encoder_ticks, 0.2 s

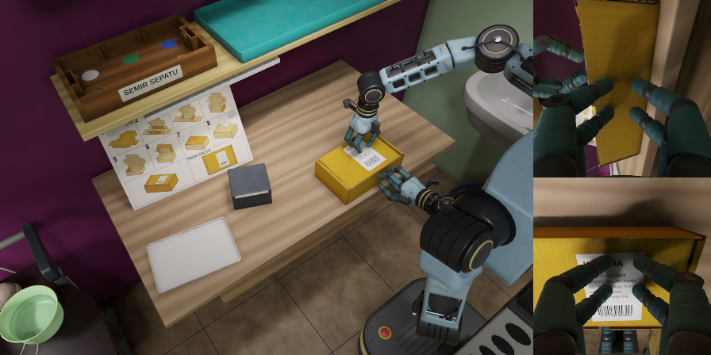R joints 102 6 -123 71 114 -65 146, 523 -21 853, 1 0 -100, 0 -100 0, 22, tips 19 -19 131, 19 19 131, -19 19 131, -19 -19 131. L joints -15 5 -56 108 -76 -59 73, 395 -13 805, 95 0 -31, -31 0 -95, 17, tips 19 17 131, 19 -17 130, -19 -17 131, -19 17 131. Torso joints 658. Base. Camera -45 689 1786, 53 -33 -78, -58 -81 -5
3213,2111,645,2851,3345,1308,3708,22,19,-19,131,19,19,131,-19,19,131,-19,-19,131,1874,2110,1411,3273,1187,1381,2879,17,19,17,131,19,-17,130,-19,-17,131,-19,17,131,658,0,0,2048

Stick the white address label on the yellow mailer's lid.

3213,2111,640,2859,3338,1317,3716,22,19,-19,131,19,19,131,-19,19,131,-19,-19,132,1875,2110,1412,3273,1190,1382,2877,18,19,17,131,19,-17,131,-19,-17,131,-19,17,131,658,0,0,2048
